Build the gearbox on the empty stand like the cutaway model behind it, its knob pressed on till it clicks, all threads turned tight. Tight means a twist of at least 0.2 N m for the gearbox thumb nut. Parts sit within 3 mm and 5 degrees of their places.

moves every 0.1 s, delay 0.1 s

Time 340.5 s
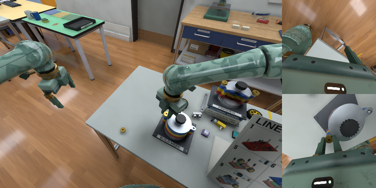C550 R530620324500600499561500421023e595537306 L416611341500600500506500600110e380558279 E500550

R501500501501476500509
R501500500500455500500
R500499500500445500500
R500499500500443500500
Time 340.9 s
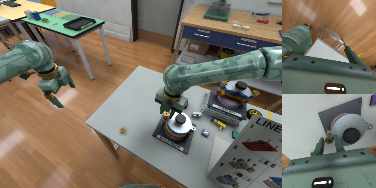C550 R530620324500600500588500453032e595538306 L416611341500600500506500600110e379558279 E500550

R500499500500442501500
R500500499500442501500
R500500499501443501500
R500500499501443500500
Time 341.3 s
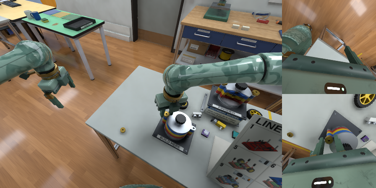C550 R530619325500600500597500525032e597543305 L416611341500600500506500600110e379558279 E500550

R500500500500443500500
R500500500500443500500
R500500500500443501500
R500499500500442501500
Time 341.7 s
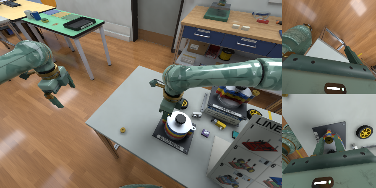C550 R530620324500600500536500593032e598547305 L416611341500600500506500600110e380558279 E500550

R500499499500443500500
R500499499501443500500
R500500500501443501500
R500500500500444501500
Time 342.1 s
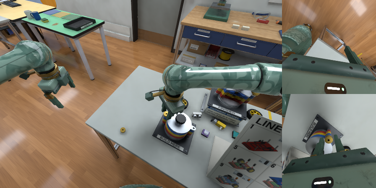C550 R530619324500600500454500589032e598551304 L416611341500600500506500600110e380558279 E500550

R500500500500444500500
R500499500500443500500
R500500499500443501500
R500500499500443501500
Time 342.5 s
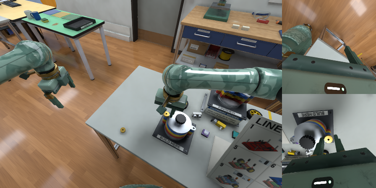C550 R530619325500600499403500526032e599556303 L416611341500600500506500600110e380558279 E500550

R500499500501443501500
R500499500501446501500
R500500500501466500500
R500500499500488500500
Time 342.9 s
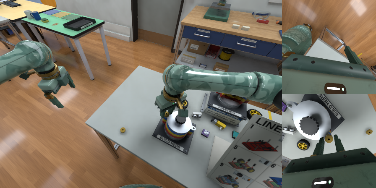C550 R530619325500600500413500450032e599560302 L416611341500600500506500600110e379558279 E500550

hold
hold
R500500500500524500468
R500500500500548499500e500495502
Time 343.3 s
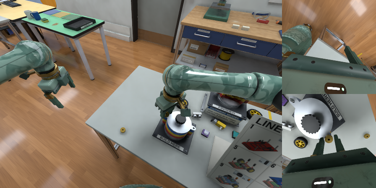C550 R530620324500600500414500449032e599560302 L416611341500600500506500600110e379558279 E500550

R500499500500559499500
R500499499500559499500
R500499499500558500500
R499499499500558500500
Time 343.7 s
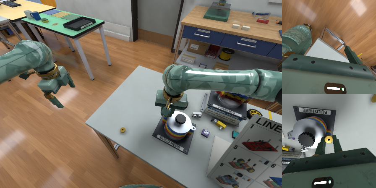C550 R530619324500600500405500530024e599557302 L416611341500600500506500600110e379558279 E500550

R499499499500559500500
R499499500500559499500
R499499500499558499500
R499499500499559500500
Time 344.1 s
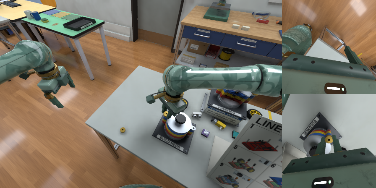C550 R530620324500600500461500592023e599553304 L416611341500600500506500600110e379558279 E500550

R499499500500558500500
R499499501500559500500
R499499501500558500500
R499499501500559499500
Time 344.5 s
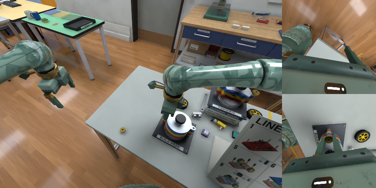C550 R530620324500600500544500590023e598548305 L416611341500600500506500600110e379558279 E500550

R499499501499559499500
R499499501500559500500
R500499501500558500500
R500499501500555499500
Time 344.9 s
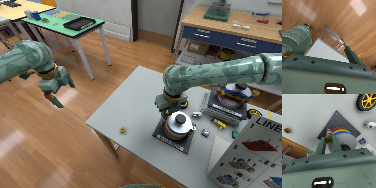C550 R530620324500600500597500524023e597543305 L416611341500600500506500600110e379558279 E500550

R500499501500543499500
R500499501501531499500
R500499501501524499500
R500499501500521500500
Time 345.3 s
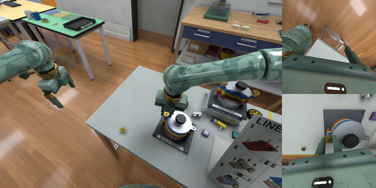C550 R530620324500600500595500468023e596540306 L416611341500600500506500600110e379558279 E500550

R500499501500514500500
hold
hold
R500499501500501500511
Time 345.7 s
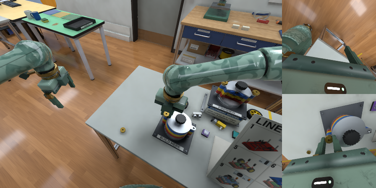C550 R530620324500600500589500455023e595539306 L416611341500600500506500600110e379558279 E500550

hold
hold
hold
R500498499
R500491499
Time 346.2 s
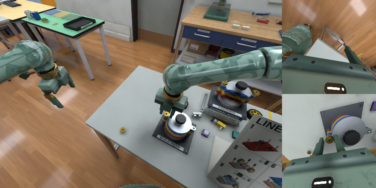C550 R530619324500600500589500454034e595538306 L416611341500600500506500600110e379558279 E500550

R499482499500499500500
R493470499501493500500
R484467498500484500500
R471484495500472500500
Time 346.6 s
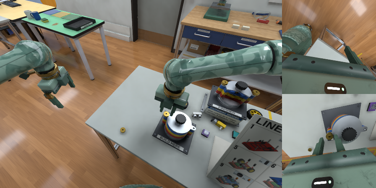C550 R529612324500600500591500457034e595534306 L416611341500600500506500600110e379558279 E500550

R460505494500462500506
R455518493500457500500e461527514
R455520492500456501500
R456520492500457501500
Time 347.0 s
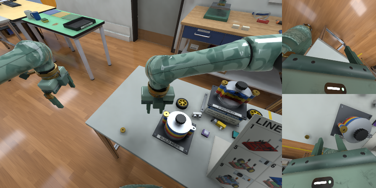C550 R514611322501600500600499507040e582537310 L416611341500600500506500600110e380558279 E500550

R455520492500457501500
R455520493501457501500
R455521493501458501500
R458526493501460501500
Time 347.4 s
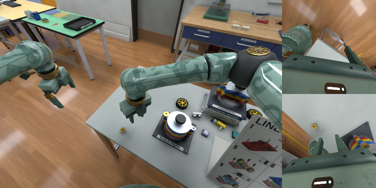C550 R495620319500600499577500564040e565549313 L416612341500600500506500600110e380558279 E500550

R464531494501465501500
R479529496501479501500
R492523499500492501500
R499513500
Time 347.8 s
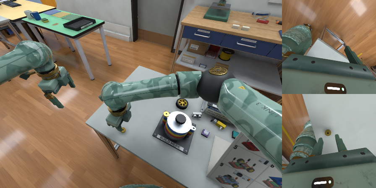C550 R481632316501600500538500592040e551560310 L416612341500600500506500600110e380558279 E500550

hold
R500500500501500500500
hold
R500500499
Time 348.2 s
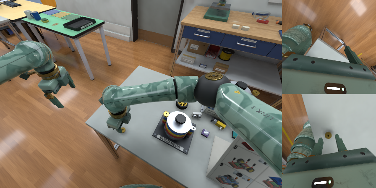C550 R480635317500600500537500593040e550563309 L416612341500600500506500600110e380558279 E500550

R501503499
R500508498
R500514498
R500517498
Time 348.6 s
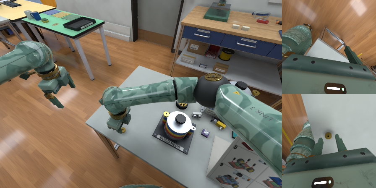C550 R480637316500600500536500593040e550564309 L416612341500600500506500600110e380558279 E500550

R500515499
R500510499
hold
R500501499
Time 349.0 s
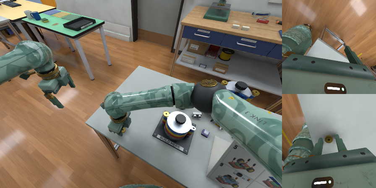C550 R480643316500600500537500593040e549568307 L416612341500600500506500600110e380558279 E500550

hold
R500500500500500500460
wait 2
R500499499
hold
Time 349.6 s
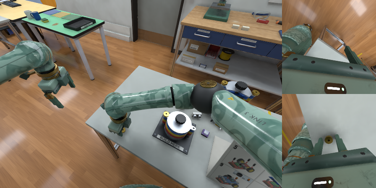C550 R480644316500600500537500593040e549568307 L416612341500600500506500600110e380558279 E500550

hold
hold
hold
hold
hold
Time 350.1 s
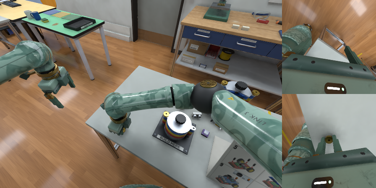C550 R480643316500600500537500593023e549568307 L416612341500600500506500600110e380558279 E500550

R501490500
R501477500
R502459500500499500500
R506445499500497500500
